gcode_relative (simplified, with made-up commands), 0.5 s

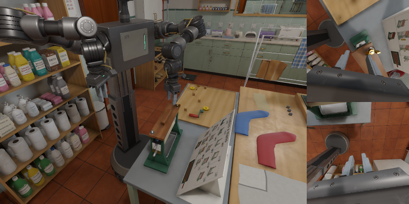R 349 -391 1230, 0 0 -100, 48 -88 0, 24. L 461 -32 1091, 0 0 -100, 93 -38 0, 51. Base. Camera 958 -676 1614, -59 59 -55, 72 70 -3

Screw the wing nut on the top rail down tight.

T2 G91 G1 X22.5 Y16.6 Z0.2 A-0.2 B-0.3 C10.1 S50.5
